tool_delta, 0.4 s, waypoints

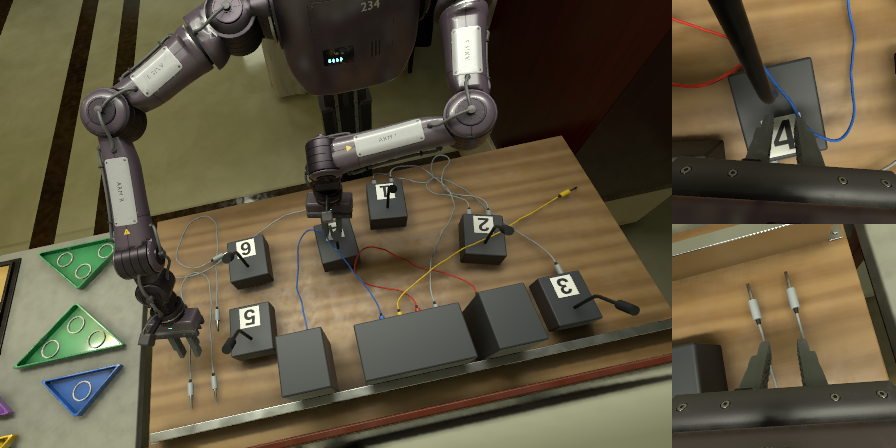R -435 907 147, 6 87 -49, -100 4 -5, 28. L -87 880 442, -1 97 -26, -100 1 7, 22. Base. Camera 976, -8 88 46, 100 9 0

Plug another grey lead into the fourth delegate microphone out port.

R542518535495500500500 L500500500 B500500500
